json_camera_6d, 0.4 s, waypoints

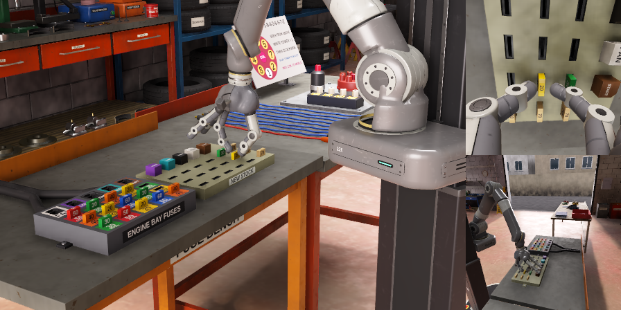R 6 -23 1903, -6 94 34, -84 -23 49, 18, tips 0 -22 175, 30 124 157, 0 20 178, -30 124 157. Base. Camera 563, -2 -96 -29
{"arm": {"position": [0.006, -0.023, 1.903], "rotation": [-0.537, 0.253, -0.805, -0.841, -0.230, 0.489], "gripper": 0.018, "thumb": [0.000, -0.022, 0.175], "index": [0.030, 0.124, 0.157], "middle": [0.000, 0.020, 0.178], "ring": [-0.030, 0.124, 0.157]}, "base": [0.000, 0.000, 0.000]}

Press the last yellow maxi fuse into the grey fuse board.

{"arm": {"position": [0.006, -0.020, 1.903], "rotation": [-0.537, 0.255, -0.804, -0.841, -0.233, 0.488], "gripper": 0.018, "thumb": [0.000, -0.022, 0.175], "index": [0.030, 0.124, 0.157], "middle": [0.000, 0.019, 0.178], "ring": [-0.030, 0.123, 0.158]}, "base": [0.000, 0.000, 0.000]}
